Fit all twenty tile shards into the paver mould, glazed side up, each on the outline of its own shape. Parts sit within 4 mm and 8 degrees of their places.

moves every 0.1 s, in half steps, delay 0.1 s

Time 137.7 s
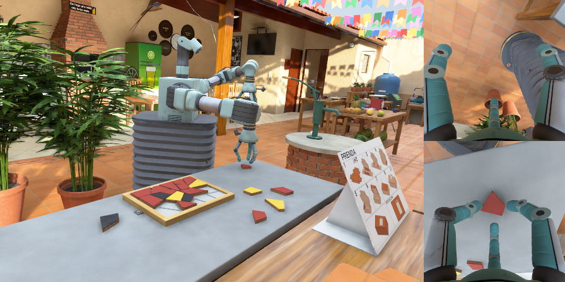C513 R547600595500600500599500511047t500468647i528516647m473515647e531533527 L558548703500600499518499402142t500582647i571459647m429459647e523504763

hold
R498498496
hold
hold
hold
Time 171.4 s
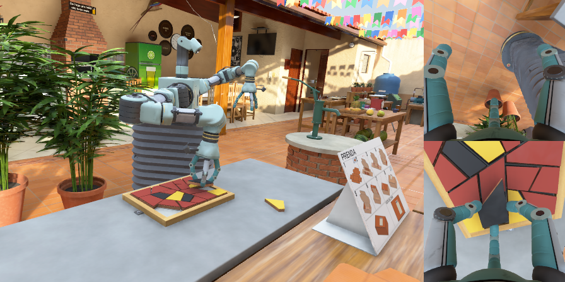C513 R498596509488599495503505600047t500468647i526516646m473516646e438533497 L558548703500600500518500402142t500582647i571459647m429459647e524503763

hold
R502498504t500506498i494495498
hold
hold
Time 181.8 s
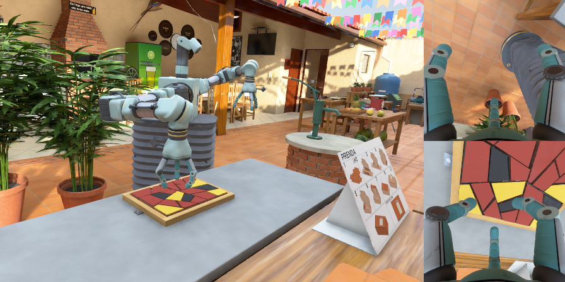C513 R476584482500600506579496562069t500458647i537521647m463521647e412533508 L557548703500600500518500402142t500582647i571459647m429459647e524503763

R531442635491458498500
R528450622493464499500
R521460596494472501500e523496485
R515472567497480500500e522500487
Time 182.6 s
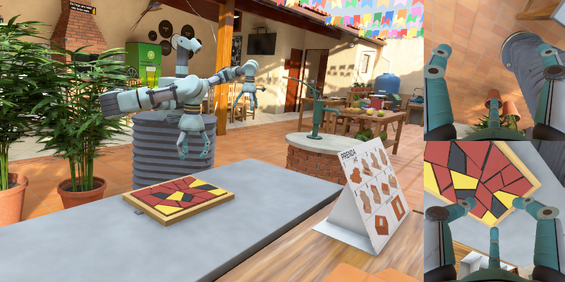C513 R483572509500600499558501582069t500458647i537521647m463521647e415531507 L557548703500600500518500402142t500582647i571459647m429459647e524503763

hold
hold
hold
hold
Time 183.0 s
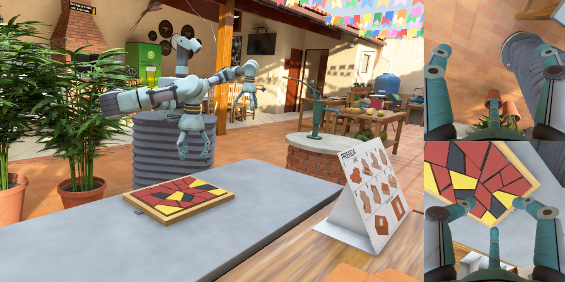C513 R483572509500600500558500582069t500458647i537521647m463521647e415531507 L557548703500600500518500402142t500582647i571459647m429459647e524503763

hold
hold
hold
hold
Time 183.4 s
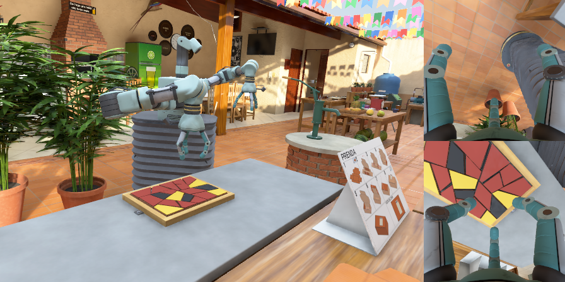C513 R483572509500600500558500582069t500458647i537521647m463521647e415531507 L557548703500600500518500402142t500582647i571459647m429459647e524503763

done
